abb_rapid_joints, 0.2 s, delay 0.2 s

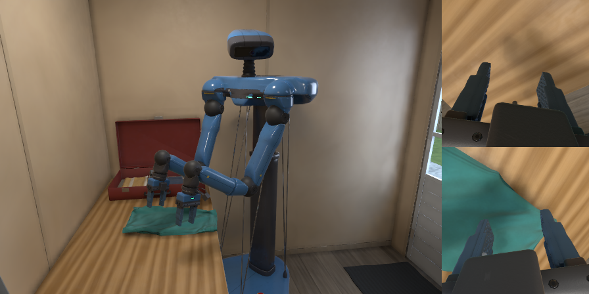R joints -12 20 104 -3 -110 -80, 568 -125 157, 25 0 -97, 97 1 25, 58. L joints -14 22 102 -4 -110 -77, 572 104 157, 25 0 -97, -97 0 -25, 58. Torso joints 686. Base. Camera 1232 984 785, -68 -68 -27, -70 71 -2
T_ROB_R: MoveAbsJ [-12.0,20.2,104.4,-3.5,-110.2,-80.0], vmax, fine, tool0;
T_ROB_R: g_MoveTo 58.4;
T_ROB_L: MoveAbsJ [-14.2,21.7,102.1,-3.9,-109.9,-77.4], vmax, fine, tool0;
T_ROB_L: g_MoveTo 57.8;
Set_torso [686.4];
Set_base [0.0,0.0,0.0];

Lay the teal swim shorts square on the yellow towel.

T_ROB_R: MoveAbsJ [-11.8,20.1,104.4,-3.3,-110.2,-80.1], vmax, fine, tool0;
T_ROB_L: MoveAbsJ [-14.4,21.7,101.9,-4.0,-109.9,-77.3], vmax, fine, tool0;
Set_base [34.9,33.9,-10.8];
